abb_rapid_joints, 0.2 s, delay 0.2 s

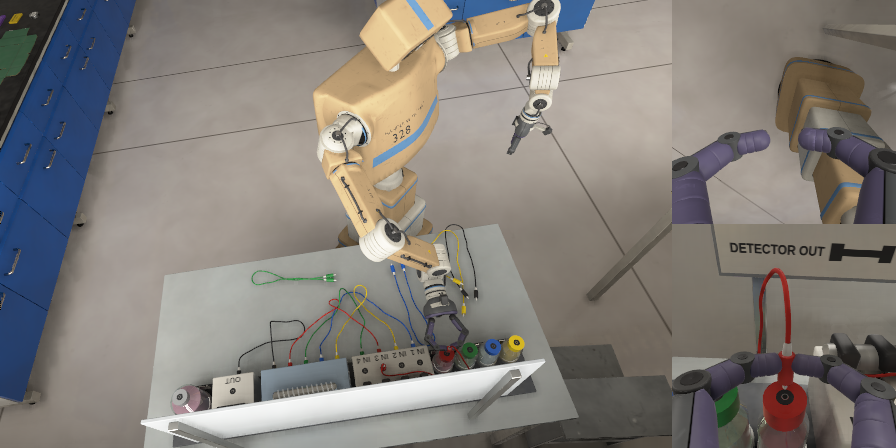R joints 74 30 -120 75 -57 -87 -82, 550 -464 160, 73 -67 -14, -68 -73 0, 6, tips 0 -9 129, 0 13 130. L joints 113 39 -126 111 -65 16 -98, 337 294 171, -13 -3 -99, 24 -97 0, 21, tips 0 19 130, 0 -19 131. Torso joints 570. Base. Camera 607 -859 1312, -41 38 -83, 77 64 -9
T_ROB_R: MoveAbsJ [73.8,29.9,-119.5,75.4,-57.4,-87.3,-82.2], vmax, fine, tool0;
T_ROB_R: g_MoveTo 5.7;
T_ROB_R: Set_thumb [0.0,-9.3,129.3];
T_ROB_R: Set_index [0.0,13.0,130.1];
T_ROB_L: MoveAbsJ [112.8,39.3,-126.4,111.1,-64.8,15.9,-98.1], vmax, fine, tool0;
T_ROB_L: g_MoveTo 21.4;
T_ROB_L: Set_thumb [0.0,19.4,130.2];
T_ROB_L: Set_index [0.0,-18.6,130.6];
Set_torso [569.6];
Set_base [0.0,0.0,0.0];

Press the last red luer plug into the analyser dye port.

T_ROB_R: MoveAbsJ [70.3,25.8,-122.4,68.0,-54.1,-91.0,-81.6], vmax, fine, tool0;
T_ROB_R: g_MoveTo 0.0;
T_ROB_R: Set_thumb [0.0,9.2,114.5];
T_ROB_R: Set_index [0.0,-16.3,106.8];
T_ROB_L: MoveAbsJ [112.8,39.3,-126.4,111.0,-64.7,15.9,-98.2], vmax, fine, tool0;
T_ROB_L: g_MoveTo 21.6;
T_ROB_L: Set_thumb [0.0,19.6,130.3];
T_ROB_L: Set_index [0.0,-18.9,130.8];
